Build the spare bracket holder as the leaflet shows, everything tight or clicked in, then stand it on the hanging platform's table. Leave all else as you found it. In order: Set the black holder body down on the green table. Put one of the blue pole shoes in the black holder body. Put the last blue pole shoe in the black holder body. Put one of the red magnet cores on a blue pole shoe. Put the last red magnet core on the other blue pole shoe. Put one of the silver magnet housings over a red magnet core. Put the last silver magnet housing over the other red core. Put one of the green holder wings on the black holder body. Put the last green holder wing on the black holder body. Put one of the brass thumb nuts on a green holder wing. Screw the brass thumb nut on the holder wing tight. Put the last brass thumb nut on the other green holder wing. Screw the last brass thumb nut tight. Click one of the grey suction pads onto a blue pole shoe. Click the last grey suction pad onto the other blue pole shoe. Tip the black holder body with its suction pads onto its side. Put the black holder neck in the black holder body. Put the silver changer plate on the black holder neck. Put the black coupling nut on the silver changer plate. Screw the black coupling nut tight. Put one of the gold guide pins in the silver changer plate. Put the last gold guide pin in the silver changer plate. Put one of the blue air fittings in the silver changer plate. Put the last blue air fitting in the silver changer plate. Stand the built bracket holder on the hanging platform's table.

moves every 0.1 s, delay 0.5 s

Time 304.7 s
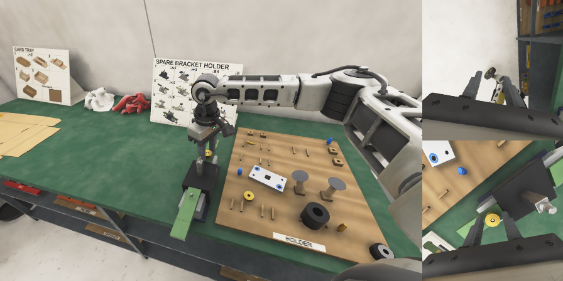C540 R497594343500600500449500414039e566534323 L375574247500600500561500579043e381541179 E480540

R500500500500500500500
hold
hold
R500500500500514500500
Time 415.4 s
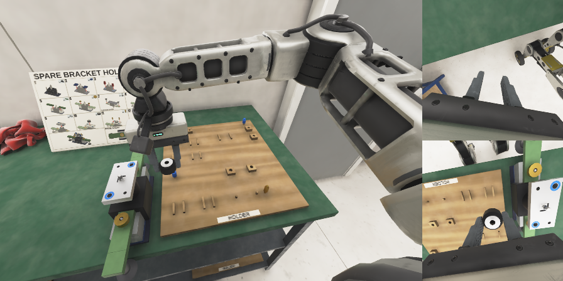C540 R468575313501600499410500457039e539516322 L376573249500600499595499469036e380540181 E480540

R481497499501482500500
R493499500
R499500500
hold
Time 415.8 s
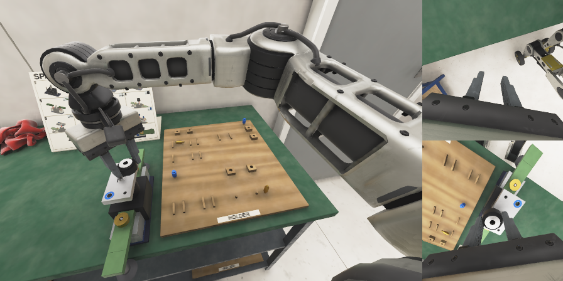C540 R445573310500600499458499409039e519519316 L376573249500600499595499469036e380540181 E480540

hold
R505502499
R510504497e510497505
R510506497
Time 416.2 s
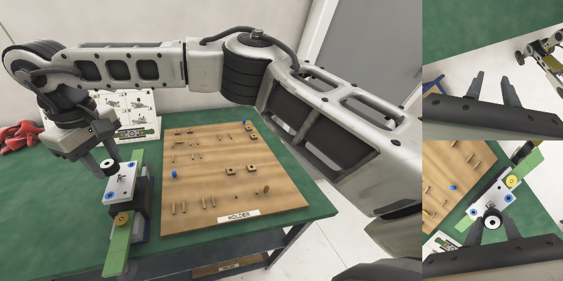C540 R442572310500600500468500405039e514519313 L376573249500600499595499469036e380540181 E480540

R506506498
R503504499
R501501500
hold
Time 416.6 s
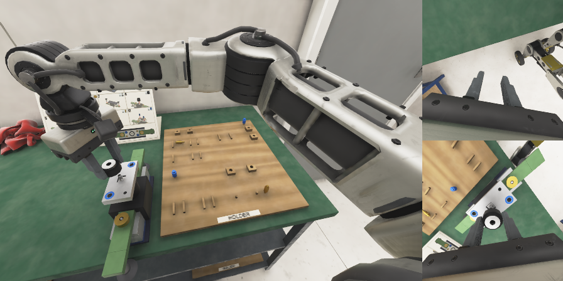C540 R444573309500600500468500405039e516519314 L376573249500600499595499469036e380540181 E480540

hold
R500501500
R500503500
R500505500
